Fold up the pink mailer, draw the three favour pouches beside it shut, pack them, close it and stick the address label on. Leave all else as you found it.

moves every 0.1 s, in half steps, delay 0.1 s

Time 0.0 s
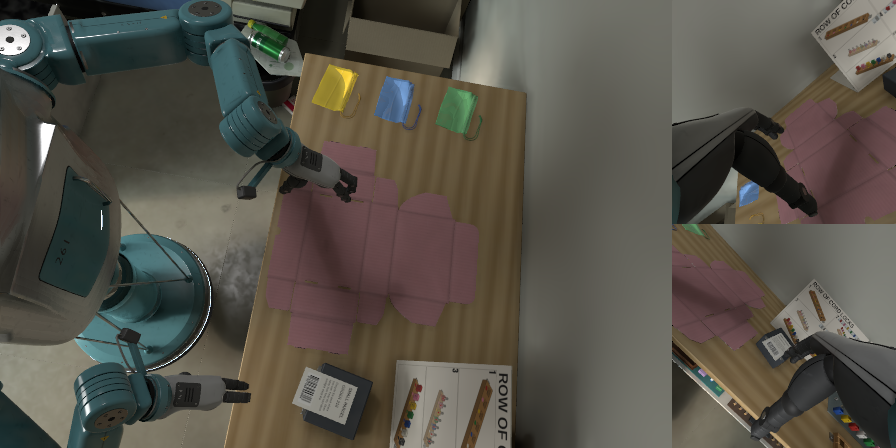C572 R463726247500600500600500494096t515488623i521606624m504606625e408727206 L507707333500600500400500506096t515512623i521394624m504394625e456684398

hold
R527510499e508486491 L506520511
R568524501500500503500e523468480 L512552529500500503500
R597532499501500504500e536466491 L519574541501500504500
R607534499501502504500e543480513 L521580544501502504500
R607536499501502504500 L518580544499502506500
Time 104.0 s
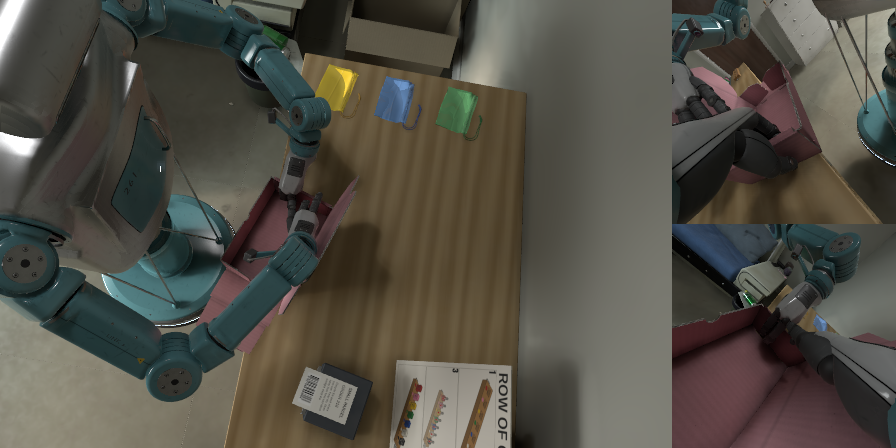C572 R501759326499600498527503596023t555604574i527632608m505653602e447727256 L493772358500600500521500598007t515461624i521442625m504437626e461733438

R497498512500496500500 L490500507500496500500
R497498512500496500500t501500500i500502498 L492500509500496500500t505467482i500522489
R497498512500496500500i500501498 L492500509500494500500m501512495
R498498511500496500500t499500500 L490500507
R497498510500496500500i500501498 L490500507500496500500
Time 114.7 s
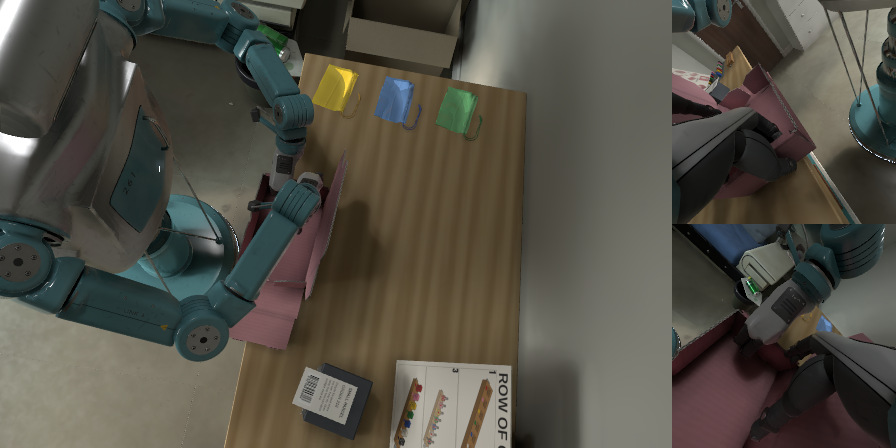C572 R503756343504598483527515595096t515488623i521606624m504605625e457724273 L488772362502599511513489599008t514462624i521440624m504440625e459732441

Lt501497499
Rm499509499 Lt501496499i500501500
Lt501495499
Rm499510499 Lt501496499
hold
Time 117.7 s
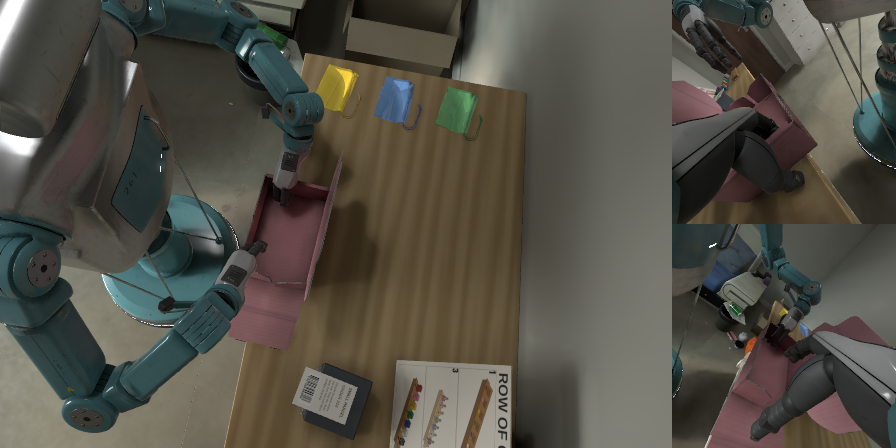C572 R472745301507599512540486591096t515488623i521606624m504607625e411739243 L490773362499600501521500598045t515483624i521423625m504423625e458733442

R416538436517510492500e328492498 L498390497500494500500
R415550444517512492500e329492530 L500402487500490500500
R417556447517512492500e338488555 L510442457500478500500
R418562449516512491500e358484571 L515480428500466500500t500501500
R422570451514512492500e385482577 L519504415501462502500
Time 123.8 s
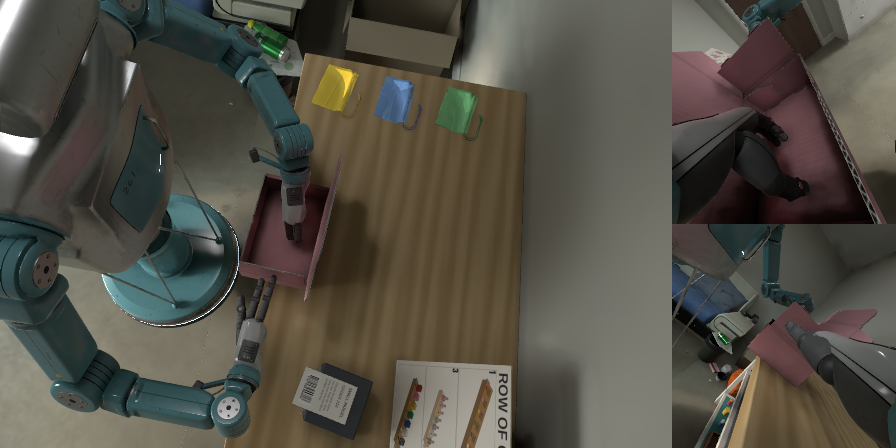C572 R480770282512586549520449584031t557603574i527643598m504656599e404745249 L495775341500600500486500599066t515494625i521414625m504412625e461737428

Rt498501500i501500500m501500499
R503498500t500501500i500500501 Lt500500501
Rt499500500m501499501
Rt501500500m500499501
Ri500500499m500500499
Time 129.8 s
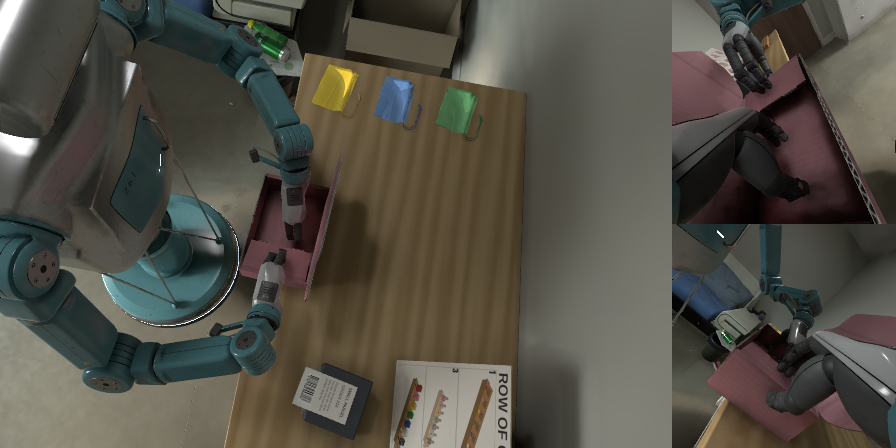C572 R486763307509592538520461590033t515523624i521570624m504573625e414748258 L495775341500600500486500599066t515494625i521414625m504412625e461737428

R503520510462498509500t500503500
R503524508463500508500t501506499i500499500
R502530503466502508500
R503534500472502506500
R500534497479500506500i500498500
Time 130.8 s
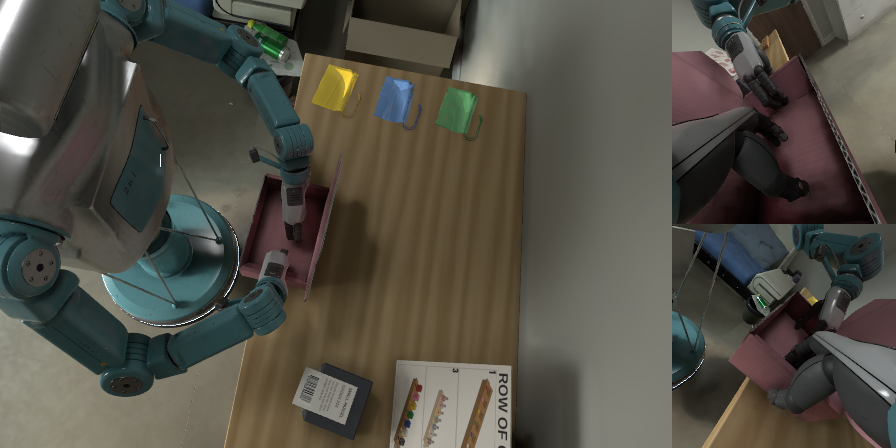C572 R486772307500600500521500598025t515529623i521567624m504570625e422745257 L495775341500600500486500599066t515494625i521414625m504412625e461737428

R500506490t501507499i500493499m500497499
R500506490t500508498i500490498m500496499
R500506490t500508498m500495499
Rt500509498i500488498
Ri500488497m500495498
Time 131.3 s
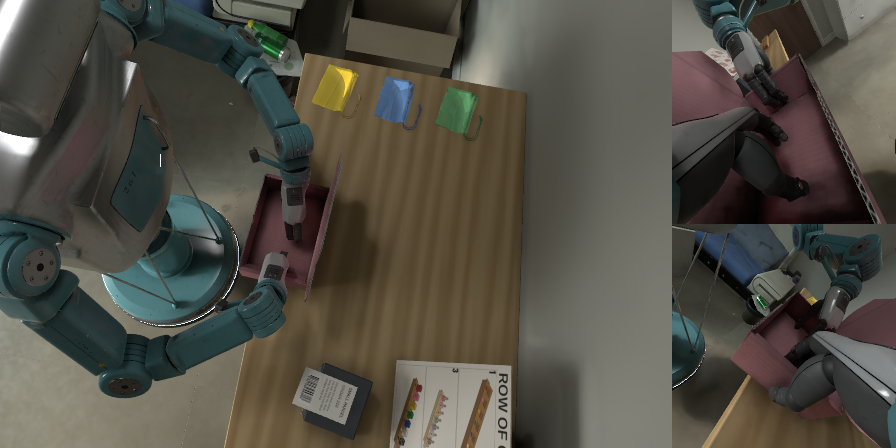C572 R486772306500600501521499598021t515532623i521568625m504569625e422745256 L495775341500600500486500599066t515494625i521414625m504412625e461737428

Rt501510497
Rt501511496i499487496
Rt501512496i499487496m500495498
Rt501513496i499486496
Rm500494498
Rt501514495i500485495
Rt501515495i500484495m501493498
Rt502516495
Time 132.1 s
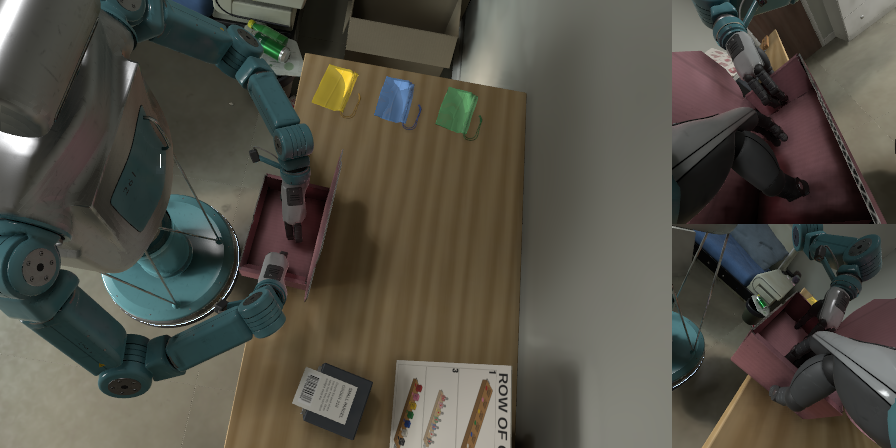C572 R486772306500600501521499598020t515532623i521567625m504568624e422745256 L495775341500600500486500599066t515494625i521414625m504412625e461737428

Rt502517494i499483495
R500508493496500501500
R501510494490500503500t502519493i499482494m500492497
R501510494482500506500
R500512497479500506500t502521492i499481494
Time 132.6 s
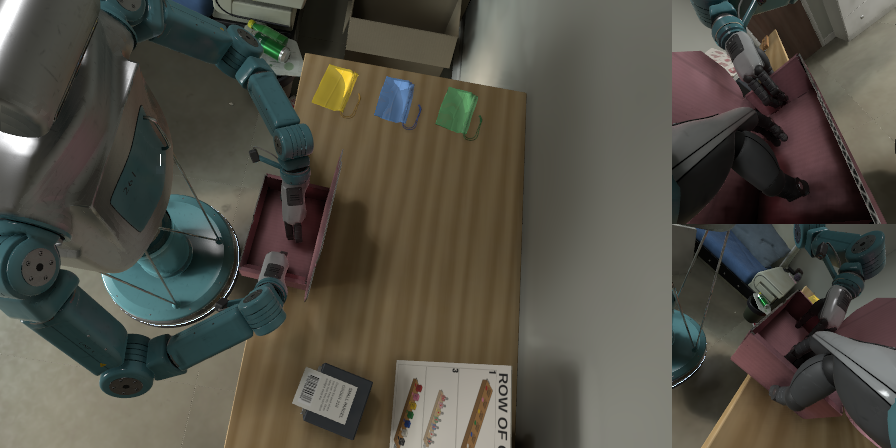C572 R486772306500600497521503598020t515532623i522567625m505568624e422744256 L495775341500600500486500599066t515494625i521414625m504412625e461737428

R501512494481500505500
Rt502524491i499481494
Rt502525490m500492498
R500512490498500501500t503526489
R500510490501500502500t503526488i498482493m500494498
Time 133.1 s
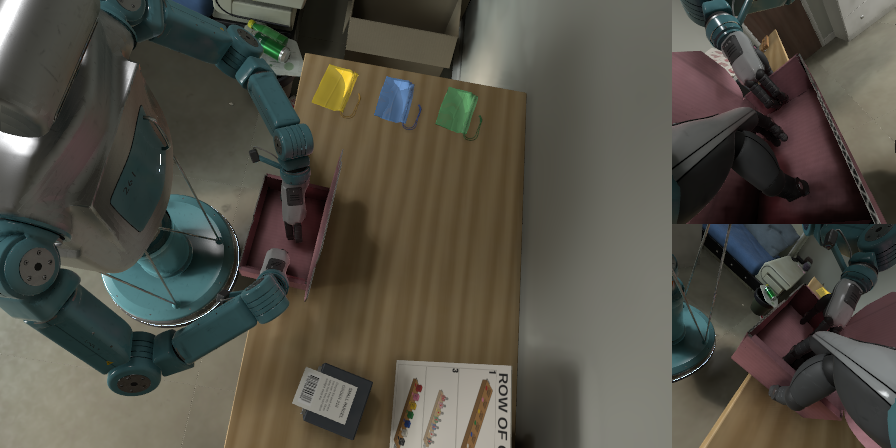C572 R486773306498599489521511597016t515533623i522563624m505564623e426744257 L495775341500600500486500599066t515494625i521414625m504412625e461737428

R500510493t503529487i498480493m500492498
hold
R501506502500500500500t503524490m500495499
Rt503525489i500483493m500495498
Rm500495498
Rt503525489i500484494
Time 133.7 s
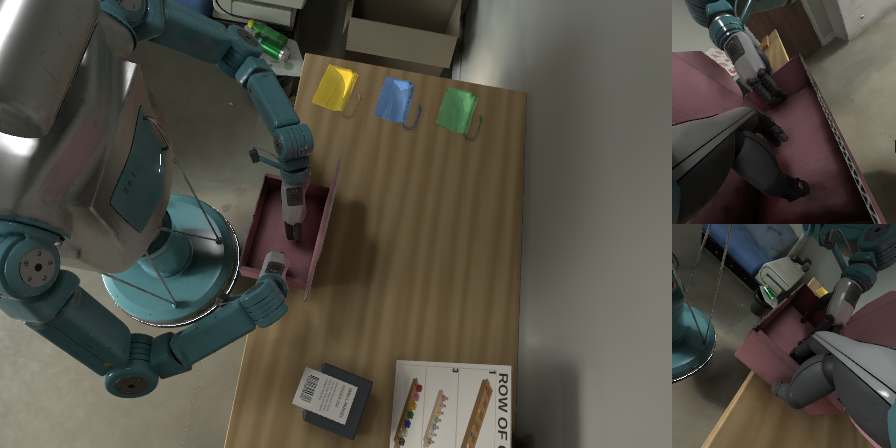C572 R486773305498599490521510597004t515538622i520557623m504558622e425744256 L495775341500600500486500599066t515494625i521414625m504412625e461737428

Rt503523490i500485494
Rt502522491i500486495m500496499
Rt502521491i499487495
R501504502504500499500t503525488i499485493m500495498
R502502499512500499500t503526488i499484493
R502500499516500498500t503528487i499482492m500492497
R503496500516500498500
R501496502510500497500m501492496
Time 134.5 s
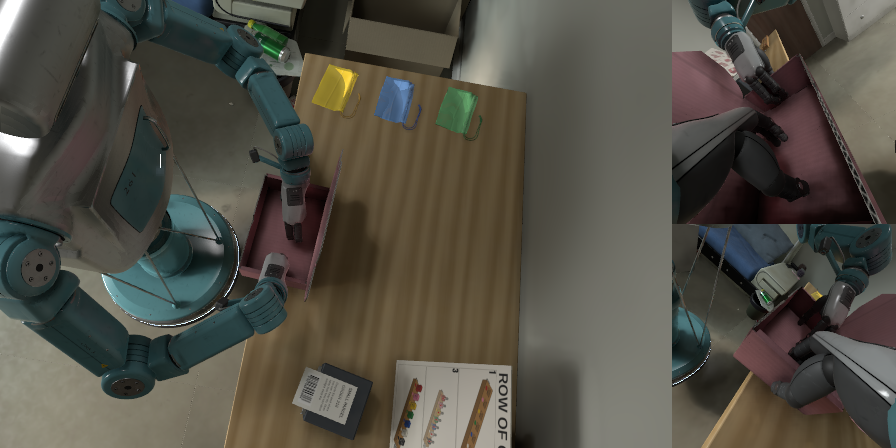C572 R486773305499600496521504598004t516538622i523556624m504557623e423744256 L495775341500600500486500599066t515494625i521414625m504412625e461737428

hold
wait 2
R502500503
R501504502498498501500
R501506504492498503500
R501506504486500505500
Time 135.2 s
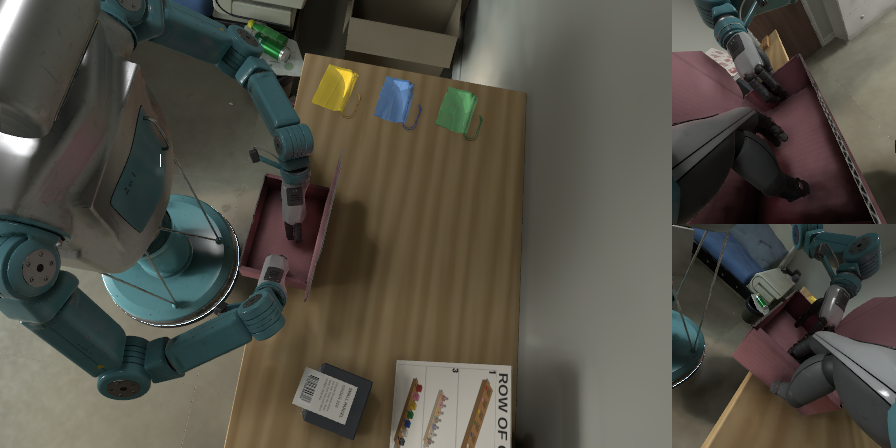C572 R486773305501600500521500598003t516538623i524556624m505557623e421744255 L495775341500600500486500599066t515494625i521414625m504412625e461737428

R501508504484500505500
R501510504481500505500
R501510504485498504500i496483492m500492495
hold
hold
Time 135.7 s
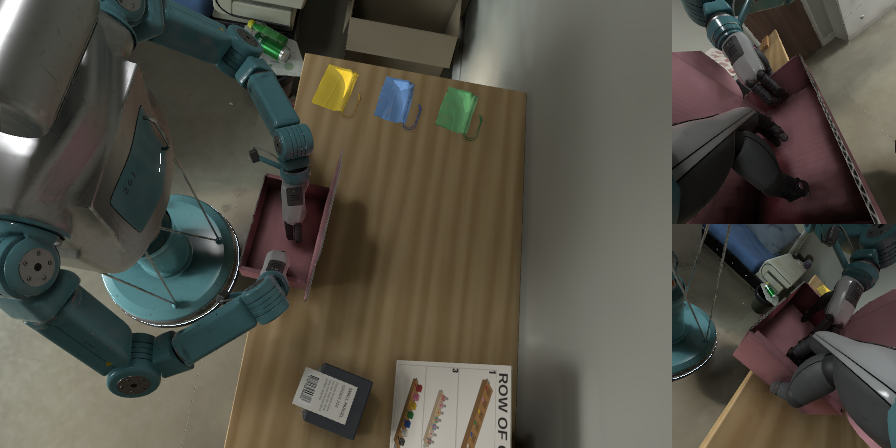C572 R486773305498599487521513597003t516537623i523555624m505556622e426743257 L495775341500600500486500599066t515494625i521414625m504412625e461737428

hold
R504510502492500503500
R504512502485500504500t502526489i500486494m500493497
Rt501519493i500490497m500495498
Rt500514495i500494498m500497499
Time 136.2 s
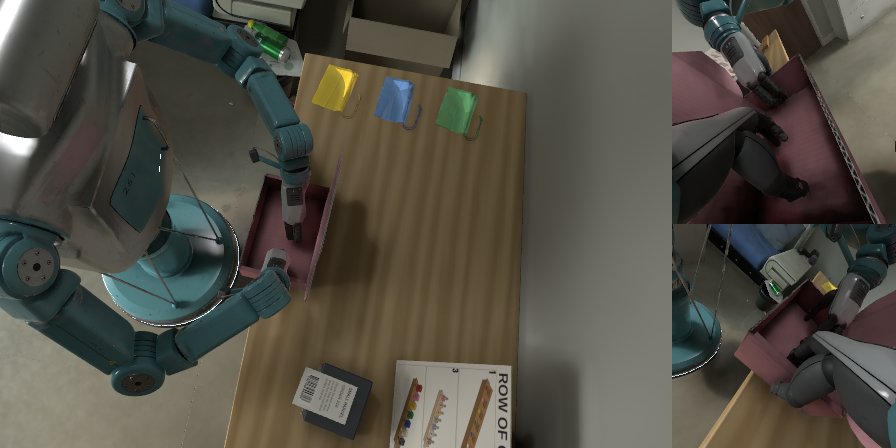C572 R486773305496598482520519596004t515537623i521555624m505556622e428743257 L495775341500600500486500599066t515494625i521414625m504412625e461737428

Rt500511497i499497499m500499499
R500510497501500502500t499508498i500499500m500501500
Rt499507498
Ri500499500m500501501
R503508498500502500500t500507498
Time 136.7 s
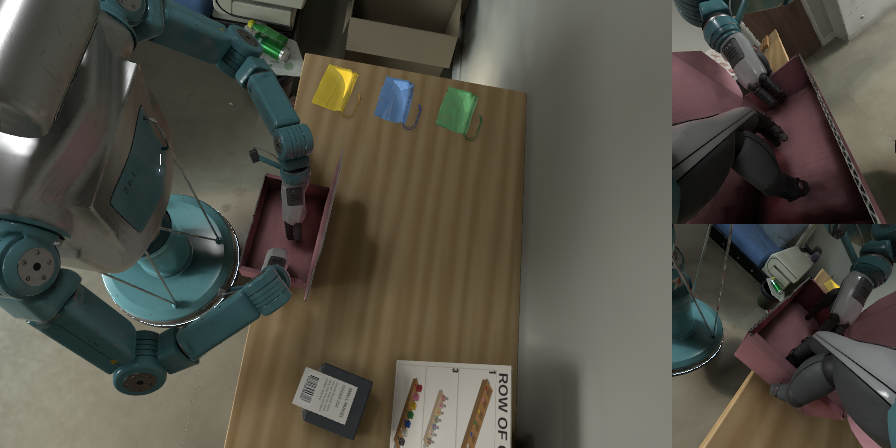C572 R486773305496598481520519596006t514536624i521556624m505557622e428743258 L495775341500600500486500599066t515494625i521414625m504412625e461737428

hold
R502506499500500500500
Rt500508498m500499500
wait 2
R503502500
Rt501507498
hold
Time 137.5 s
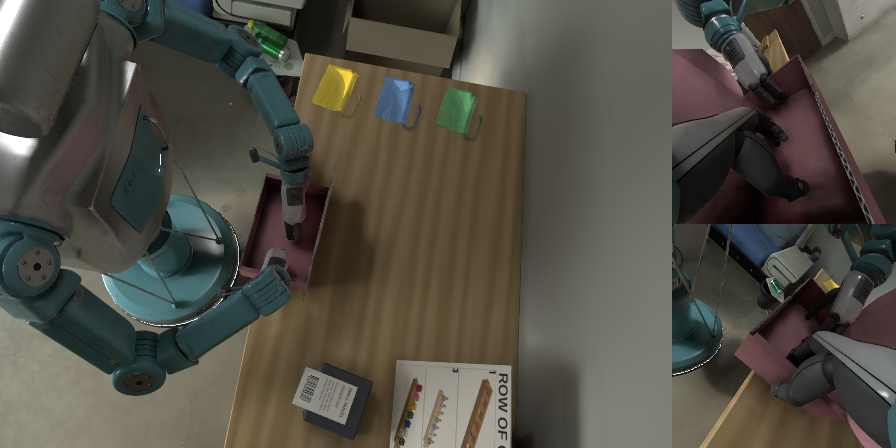C572 R486773305496598481520519596006t514536624i521557625m505558623e428743257 L495775341500600500486500599066t515494625i521414625m504412625e461737428

hold
R502504499507500500500t500505499i500499500
R502504496513500497500t500501500i500499500
R501504494518500497500t500499500i500501500m500501500
R501504494518500497500t500499500i500502500m500502500
R501502494518500497500t500498500i500503500m500503500
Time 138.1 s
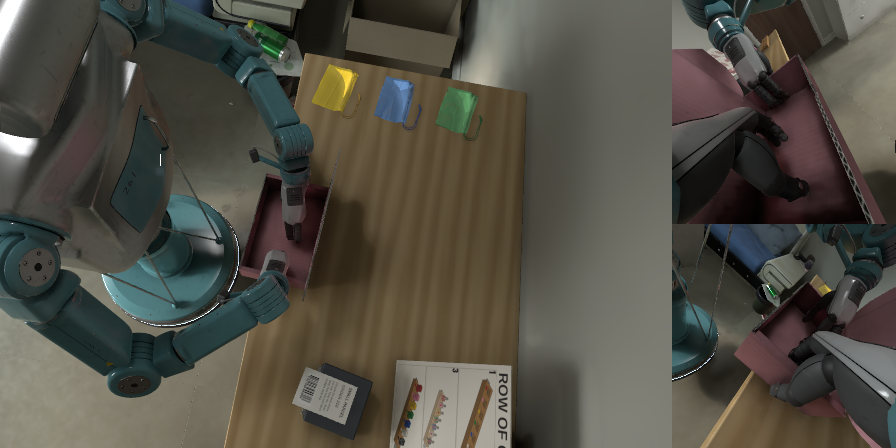C572 R486774305498599489520511597008t514535624i521557625m505558623e425743256 L495775341500600500486500599066t515494625i521414625m504412625e461737428

R502492496515502496500t500501500i500499500m500500501
R502456496510502497500t500496500i500503500m500504500
R503414498504504499500t500490500i500510500m500511501
R503392498501506502500t501484500i500517500m500517501
R504396495501508504500t501486500i500515500
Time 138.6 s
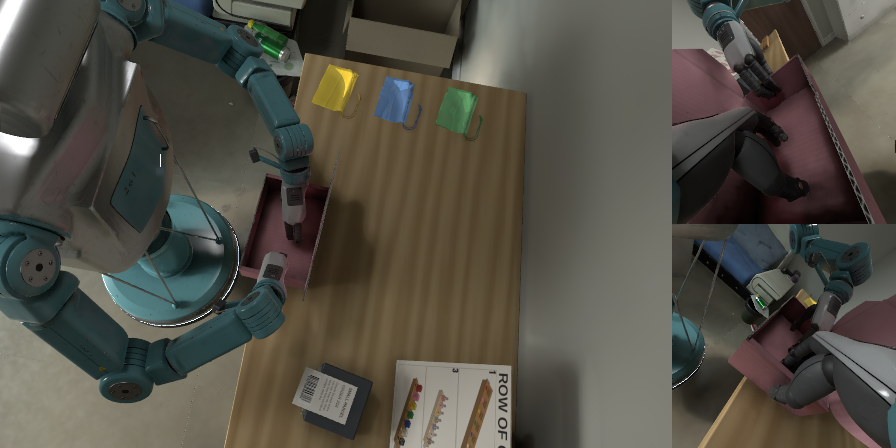C572 R486765305500600500522500598018t514530624i521562625m504564623e424742254 L495775341500600500486500599066t515494625i521414625m504412625e461737428

R503428480507516512500m500507501
R503462468513522520500
R504486459517526525500
R504494459517528525500e485488474
R504496459517528525500e483488471
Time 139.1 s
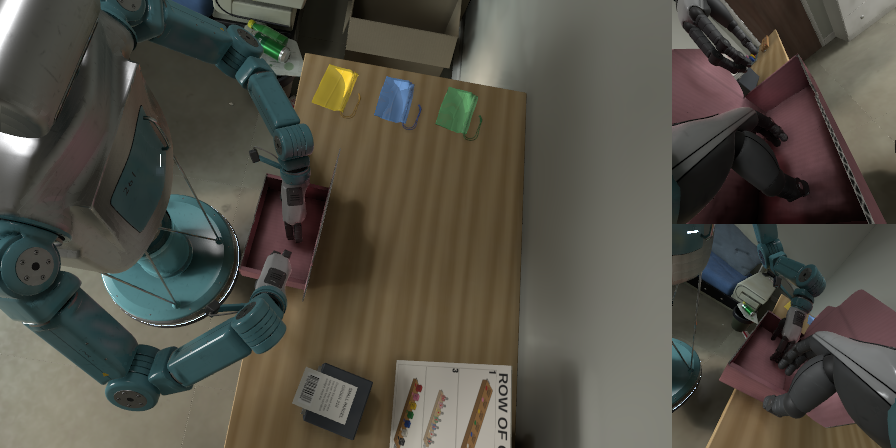C572 R486748299489599508537496593045t515517624i521577625m504577625e429738250 L495775341500600500486500599066t515494625i521414625m504412625e461737428

R504496459517526522500e485492477
R504496459517526522500
R504496459515528523500
R504496459517528525500
R505496461517526525500
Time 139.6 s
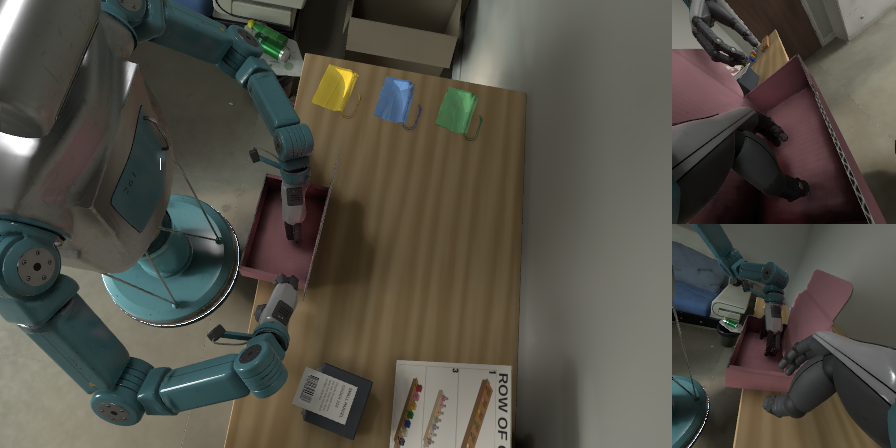C572 R486746289473592528560494580046t515516624i521577625m504577625e425736245 L495775341500600500486500599066t515494625i521414625m504412625e461737428

R509496463517526522500
R513498465516528521500
R519498468517530519500
R525498473519530518500
R534498479519530515500
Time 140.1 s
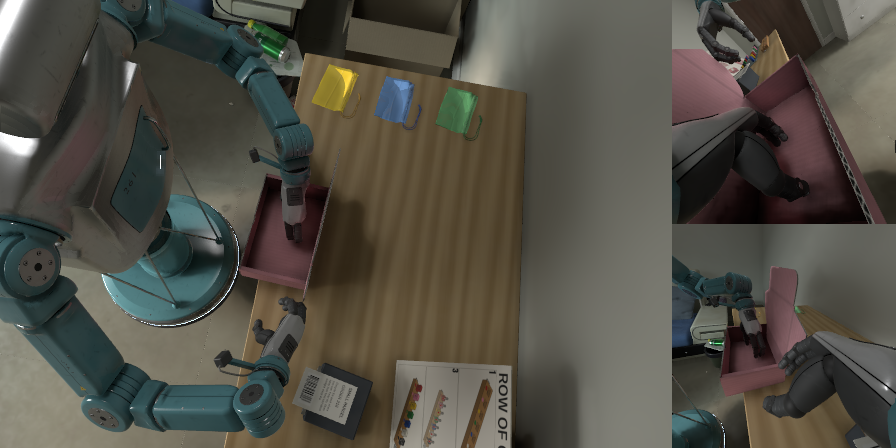C572 R488744281465580549579497561046t515516624i521577625m504577625e422735243 L495775341500600500486500599066t515494625i521414625m504412625e461737428

R543500484520530513500
R552500488520532510500
R556500495520532510500
R559500495519532508500
R560502500520532507500
